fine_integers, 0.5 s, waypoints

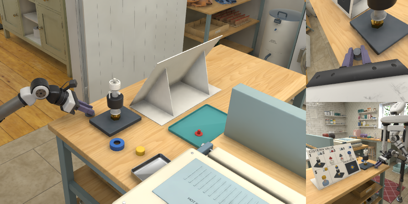R 707 -135 27, 54 -61 -59, -75 -67 0, 23. Base. Camera -331 -782 845, 79 29 -54, 36 -93 4
70750,-13469,2671,22896,-10225,11650,2284,0,0,0

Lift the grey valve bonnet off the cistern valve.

70737,-13447,2590,22908,-10222,11636,4384,-4,35,2
